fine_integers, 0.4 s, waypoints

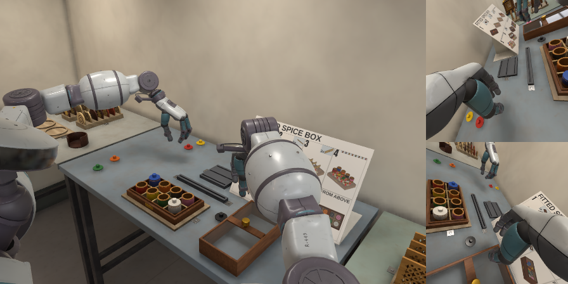R 773 110 944, 0 0 -100, 45 89 1, 52, tips 21 22 154, 34 94 155, 9 94 155. L 765 569 921, 0 -1 -100, -74 67 0, 24, tips 22 -36 153, 29 -80 155, 6 -81 155. Base. Camera 238 -608 1511, 47 77 -43, 86 -51 1
77291,11038,94440,7267,30526,79,5194,2140,2195,15358,3372,9442,15467,921,9417,15471,76538,56891,92103,12641,-28696,72,2433,2165,-3570,15327,2945,-8012,15493,628,-8074,15459,0,0,0

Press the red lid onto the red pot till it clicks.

77273,11017,94425,7265,30537,88,5248,2154,2198,15360,3372,9424,15466,918,9386,15467,85213,65018,89796,12722,-28758,-32,2441,2173,-3517,15327,2942,-8005,15494,608,-8144,15463,-17,0,-2
